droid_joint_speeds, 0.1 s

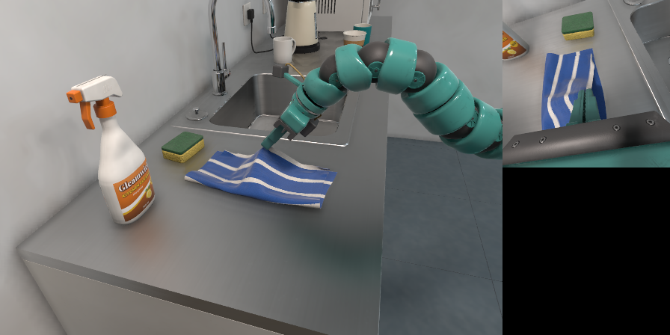R joints 9 19 -25 18 -43 -32 9, 830 -14 978, 64 -2 -77, -4 -100 0, 2. Torso joints 613. Camera 629 625 1350, 30 -78 -55, -94 -33 -5

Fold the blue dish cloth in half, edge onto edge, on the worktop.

[0.03, -0.06, 0.02, 0.03, 0.00, 0.04, -0.11, 0.97, 0.000]
